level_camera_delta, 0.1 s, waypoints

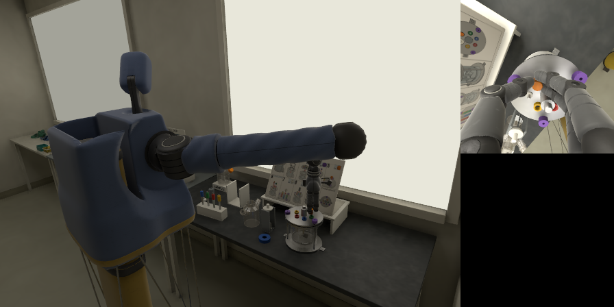R 361 762 1306, 0 100 1, -25 1 -97, 5, tips 0 -17 176, 15 3 175, -15 18 178. Base. Camera 954, -2 33 95, 100 6 0

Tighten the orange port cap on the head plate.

R500500499500499500495t500501500i500500500m500499500 B500500500
